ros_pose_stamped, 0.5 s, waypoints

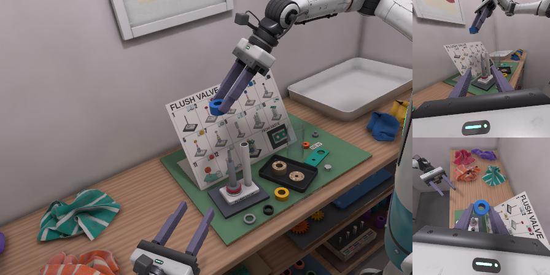R 549 -39 333, 45 51 -73, 75 -66 0, 46. L 503 191 176, 15 -99 0, -99 -15 0, 60. Base. Camera 162 523 682, 53 -65 -55, -83 -54 -15
right_pose: {position: {x: 0.5491, y: -0.0393, z: 0.3325}, orientation: {x: -0.849, y: -0.381, z: -0.332, w: 0.151}}
right_gripper: {position: 0.0456}
left_pose: {position: {x: 0.5028, y: 0.1909, z: 0.1760}, orientation: {x: 0.536, y: -0.462, z: 0.536, w: 0.460}}
left_gripper: {position: 0.0599}
base: {forward: 0.0000, left: 0.0000, turn_left: 0.000}

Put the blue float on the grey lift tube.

right_pose: {position: {x: 0.5273, y: -0.0263, z: 0.1418}, orientation: {x: -0.832, y: -0.417, z: -0.326, w: 0.167}}
right_gripper: {position: 0.0431}
left_pose: {position: {x: 0.5030, y: 0.1910, z: 0.1761}, orientation: {x: 0.536, y: -0.462, z: 0.536, w: 0.461}}
base: {forward: -0.0001, left: 0.0000, turn_left: 0.000}
